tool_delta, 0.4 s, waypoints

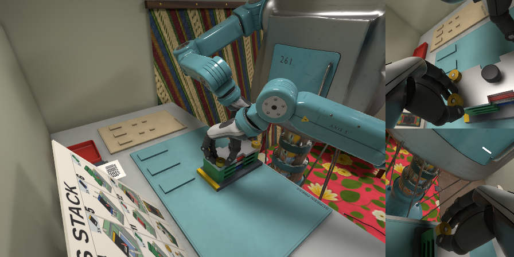R 159 345 536, 0 100 0, 100 0 5, 20, tips 14 30 124, 23 65 125, 6 65 125. L 75 345 411, 1 100 -1, 87 -1 -50, 20, tips 16 -30 124, 24 -65 125, 6 -64 125. Base. Camera 443, 0 52 86, 100 0 0

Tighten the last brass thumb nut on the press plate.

R501502501500500606483t503518495i499492498m500492497 L499499500500500606483t501482495i499507499m500507498 B500500500
